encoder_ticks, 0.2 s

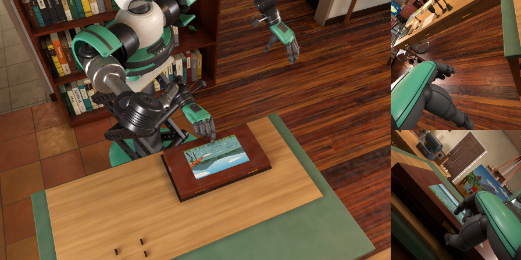R joints 103 23 -127 135 22 -115 128, 410 -106 53, 46 -29 -84, 84 -17 52, 27, tips 15 17 125, 15 76 126, 6 44 74, -10 40 66, -21 39 60. L joints 82 94 -71 128 70 -62 40, 449 342 147, 1 0 -100, -100 -1 -1, 96, tips 15 12 123, 21 -106 124, 4 -106 125, -13 -107 122, -28 -104 102. Torso joints 241. Base. Camera 813 -750 1075, -35 50 -79, 81 58 0
3221,2314,601,3580,2298,738,3499,27,15,17,125,15,76,126,6,44,74,-10,40,66,-21,39,60,2982,3123,1239,3506,2847,1343,2498,96,15,12,123,21,-106,124,4,-106,125,-13,-107,122,-28,-104,102,241,0,0,2048

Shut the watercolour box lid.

3241,2280,573,3573,2318,734,3536,25,14,19,124,15,75,126,6,44,73,-10,40,65,-21,39,60,2982,3123,1238,3506,2846,1344,2498,96,15,12,123,21,-106,124,4,-106,125,-13,-107,122,-28,-104,102,242,0,0,2048
